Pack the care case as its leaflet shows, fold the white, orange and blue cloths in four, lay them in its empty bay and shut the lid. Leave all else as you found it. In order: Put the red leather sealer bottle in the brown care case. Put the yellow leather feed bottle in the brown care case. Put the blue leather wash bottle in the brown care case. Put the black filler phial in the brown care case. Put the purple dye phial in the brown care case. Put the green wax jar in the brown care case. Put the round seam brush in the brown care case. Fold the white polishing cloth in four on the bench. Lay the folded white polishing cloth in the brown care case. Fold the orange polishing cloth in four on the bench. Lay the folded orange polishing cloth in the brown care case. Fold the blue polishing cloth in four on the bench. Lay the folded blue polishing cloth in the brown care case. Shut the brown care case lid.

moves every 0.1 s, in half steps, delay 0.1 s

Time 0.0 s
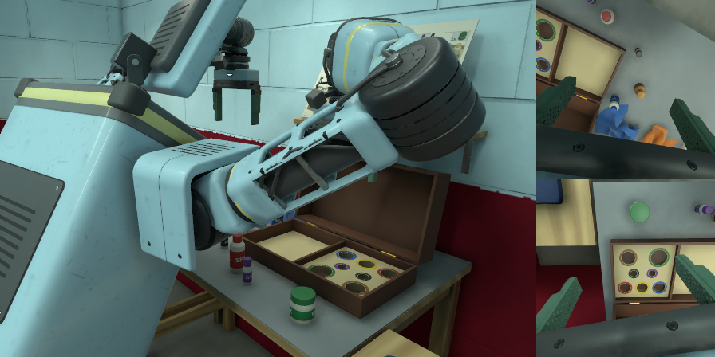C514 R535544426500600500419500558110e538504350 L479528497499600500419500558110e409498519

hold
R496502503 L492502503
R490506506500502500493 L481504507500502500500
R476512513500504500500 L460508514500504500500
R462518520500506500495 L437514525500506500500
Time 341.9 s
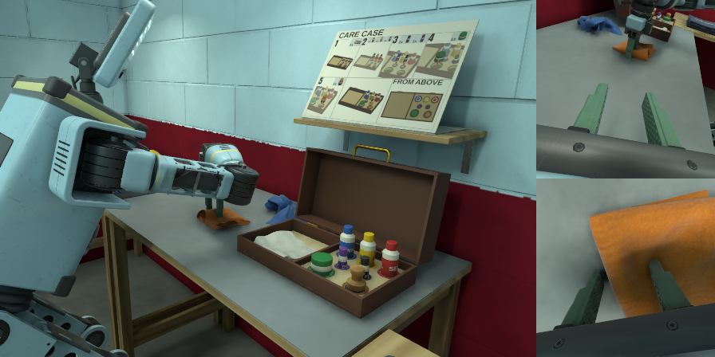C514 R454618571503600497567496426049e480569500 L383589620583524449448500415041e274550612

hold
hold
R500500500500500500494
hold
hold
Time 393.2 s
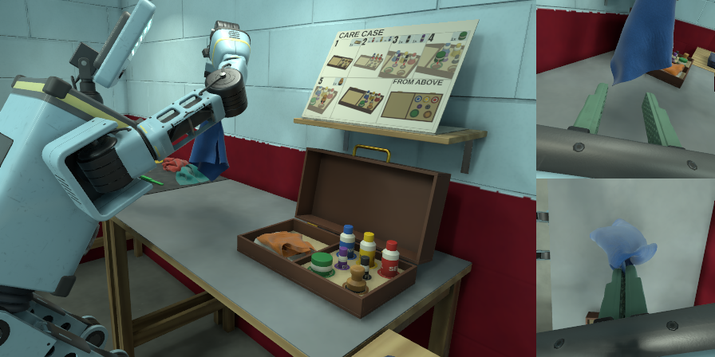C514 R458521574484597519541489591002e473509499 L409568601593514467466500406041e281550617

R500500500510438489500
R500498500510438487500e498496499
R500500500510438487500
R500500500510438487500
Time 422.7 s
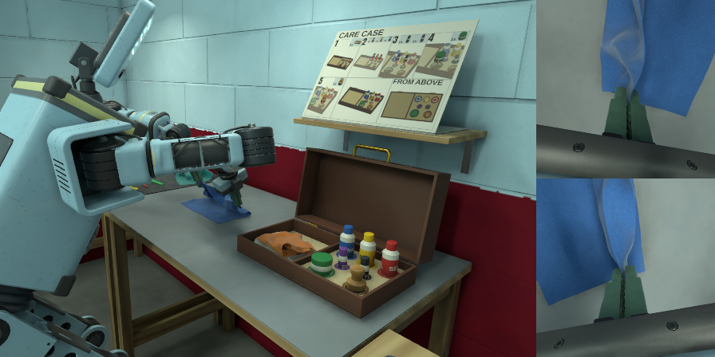C514 R475608570524589538571457556002e492539481 L435605611537592512428536441002e342537628

R483520485510500489500 L477526483507500490500
R484514488510500487500 L479520483508502488500
R484514488509500486500 L476520484510500489500
R484512488509500486500 L477516483510500489500
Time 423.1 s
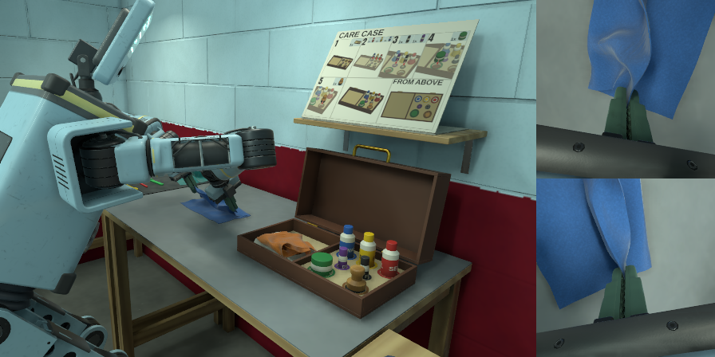C514 R471612567532584544566446553002e493543480 L430610607544588517431545444002e338541629

R485512489510500489500 L481514484507500490500
R489510490506500492500 L485512489505500494500
R494506495504500495500 L492508494504500495500
hold
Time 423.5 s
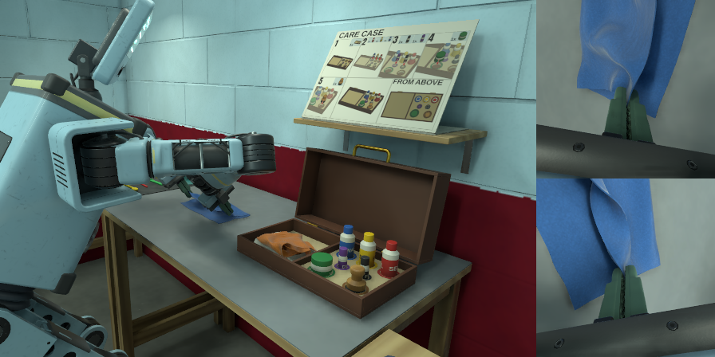C514 R468614565538578549562439550002e493545480 L426612604549584522434552446002e335544629

R500502500501500498500 L498502499
R500500500
hold
hold
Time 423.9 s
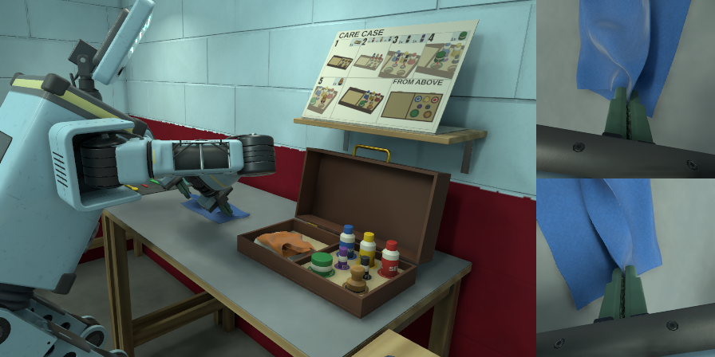C514 R468614565539578550561438549002e493546480 L426613604550584522434553447002e335544629

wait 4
R500500500500500500518
hold
hold
hold
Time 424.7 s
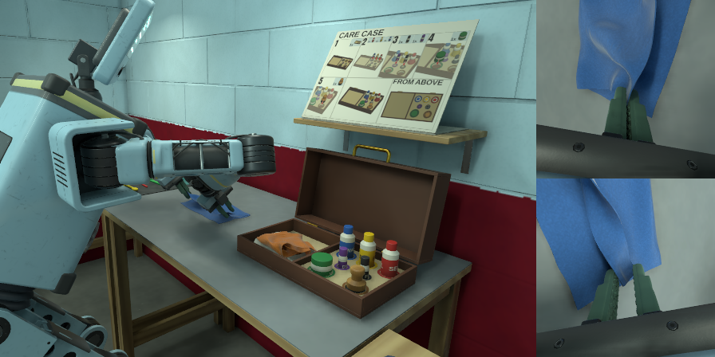C514 R468614565539578550561438549020e493546480 L426613604550584522434553447002e335544629

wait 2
R497500496
R492500494501500498500 L500502500
R485500489504500495500 L498502499
R479500483505500494500 L498502499
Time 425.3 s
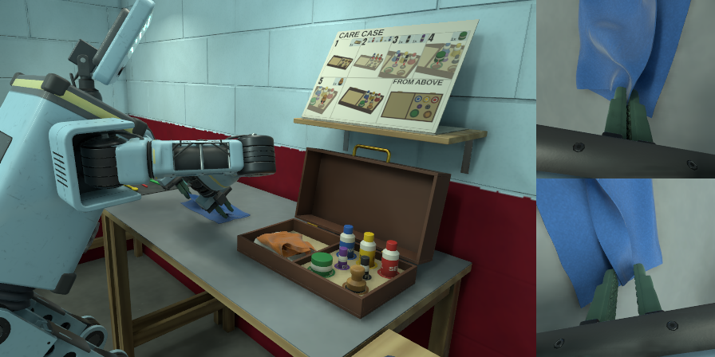C514 R466614564540576551560437548020e493546480 L426613603550584522434553447002e335544629

R476500480505500494500 L496502500
R476498480503500495500 L496502498
R475496479502500496500 L496502498
R474494481 L498502499
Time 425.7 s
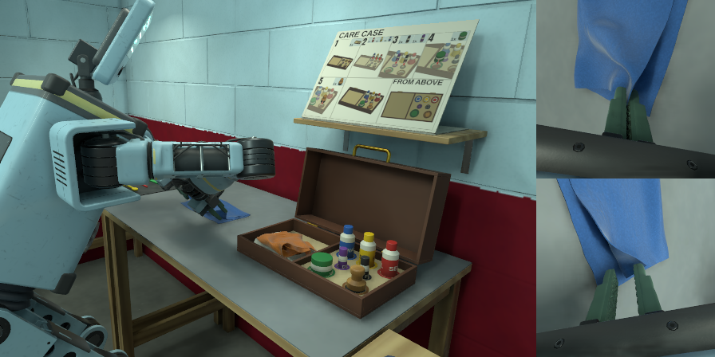C514 R461613559543573553558433547020e492548481 L425614603550584522434553447002e334545630

R474494481 L498504499
R475494482e499494506 L498502499
R483496485 L498502499
R489498490 L498500499
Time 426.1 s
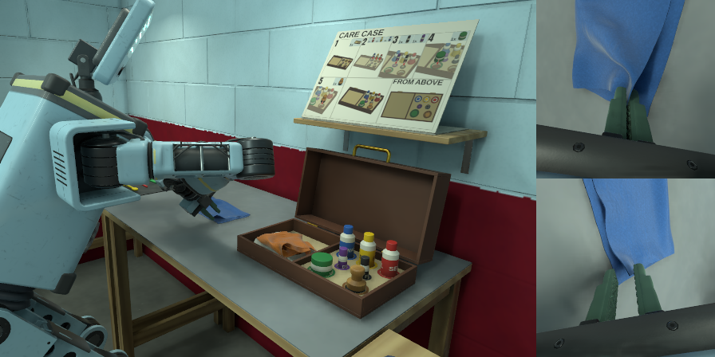C514 R456612555543573553558433546020e492548482 L425614603550584522434553447002e334545630

hold
hold
hold
hold
L500500500500500500513
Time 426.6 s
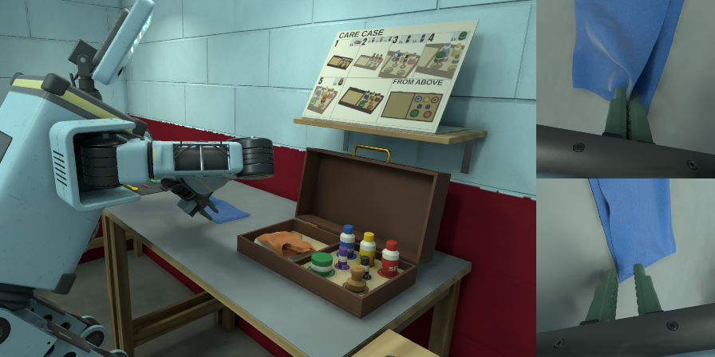C514 R456612555543573553558433546020e492548482 L425614603550584522434553447002e334545630

hold
hold
hold
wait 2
R500492500 L493494497e492504503
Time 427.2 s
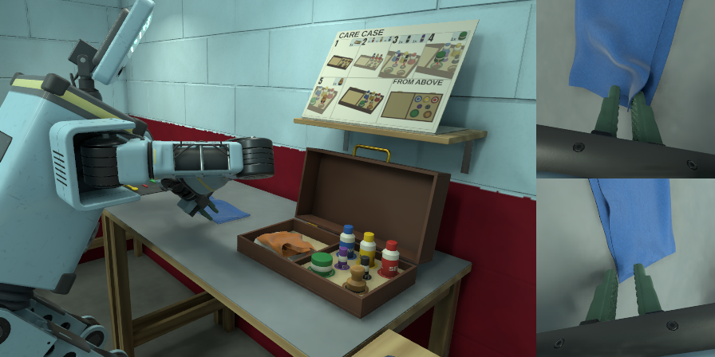C514 R456612555543573553558433546020e492548482 L425614603550584522434553447015e334545630

R500484500500500500503 L486484493
R500472500 L471468495
R499458502 L461454499500500500504
R497462501 L452460513500500500500
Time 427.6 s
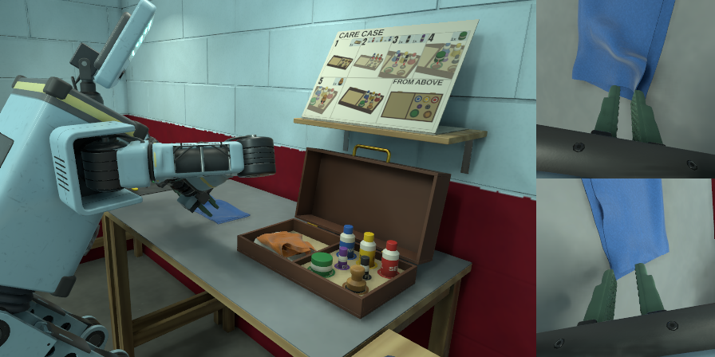C514 R456606555543573553558433546023e492545482 L419608602550584522434553447018e328543630

R497466505499502502500 L452464526
R498476508499508506500 L460472528493500497500
R498484510498512508503 L471478524485502495500
R495494511498512510500 L481488517478504494500
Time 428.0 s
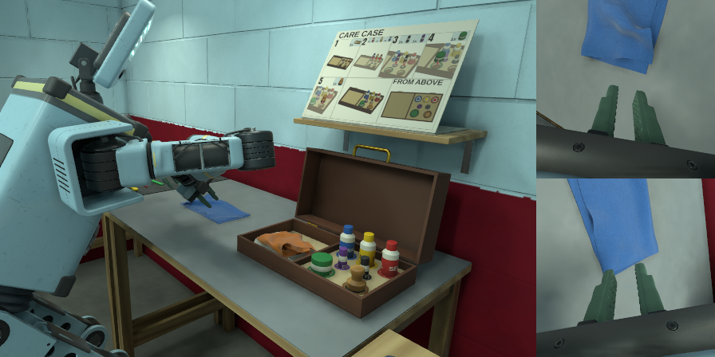C514 R455601556543575550563435544026e492542483 L410601607552584517435552444019e312542629

R494496513498514510500 L488492512476504491503
R493498514497514512500 L489494508476504491500
R493498514497512512500 L489494508476502491500
R494498513498512510500 L489494508473502492500
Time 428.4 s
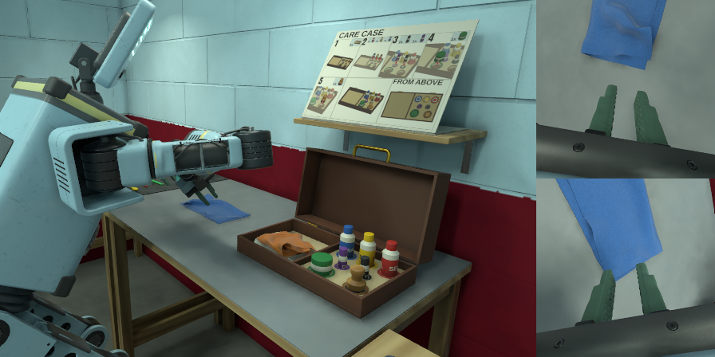C514 R454600559541580544572442539026e491543487 L408600609558582501437545437022e301544626

R494498513498514510500 L489492510473504492500
R493498514499514511500e491496518 L489492510476504491500
R493498514499514511500 L489492508476504491503
R494498513498512510500 L489492508474504490500
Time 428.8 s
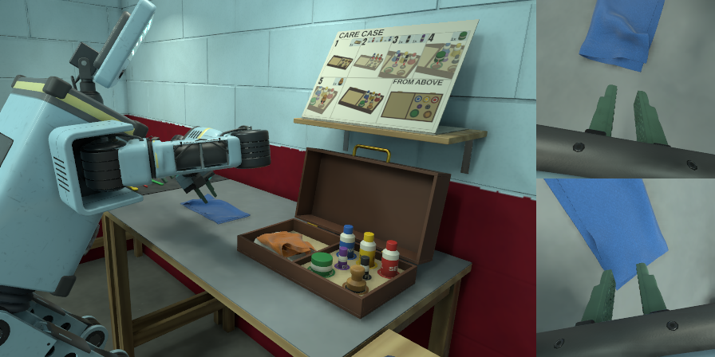C514 R452600562539583539580448532026e489542490 L405598611563576484438537431025e294545624

R494500513498512510503 L489492508474504490500
R493498514498512510500 L489490508476504491500
R493498514497514512500 L488490507476502491500
R494498513497514512500 L487490509474502490500
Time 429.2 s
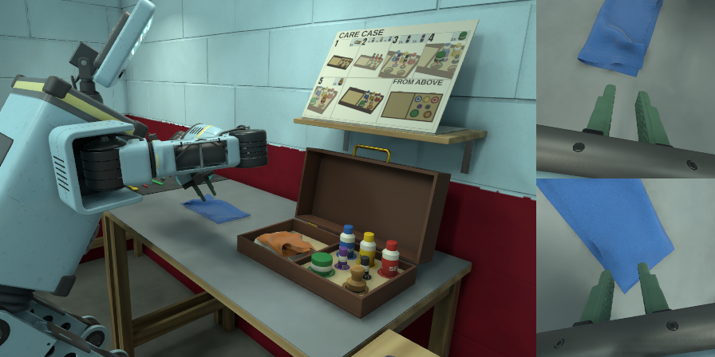C514 R451599565536587533586456525029e487543494 L403596613568567469439528426025e289548622

R494498513499512511500 L489490510474504490503
R493498514499512511500 L489490508475504492500
R493498514498514510500 L489490508475504492500
R494498513498514510500 L489490510474504490500
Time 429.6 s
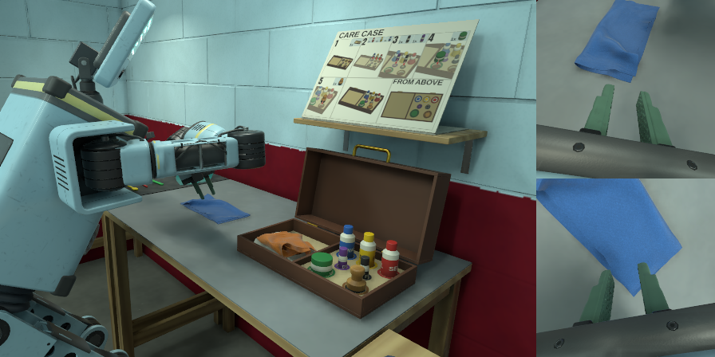C514 R449599568531590529591463516029e486544496 L400594615571555456438517423028e287549621

R493498514498512510503 L489490510474504490500
R493498514498512510500 L487488509474504490500
R494498513498514510500 L489488510474504490503
R492498512499514511500 L489488510476504491500
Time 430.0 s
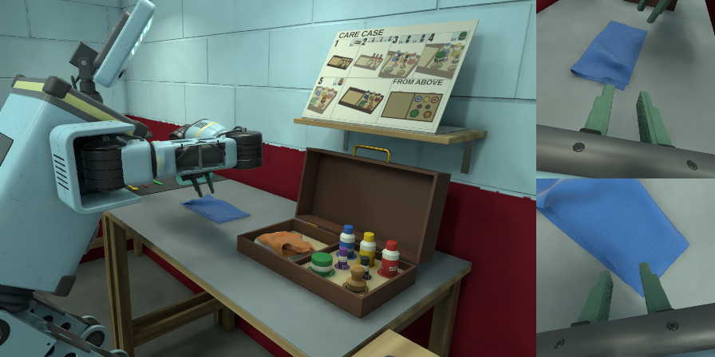C514 R448599571527593524595470508032e484545499 L398591617573539445437507422029e287552621

R492498512499512511500 L489490510477502491500
R495498511498508508500 L492492507483502494500
R497498507498504504500 L496496505488502497500
R498498504499502502500
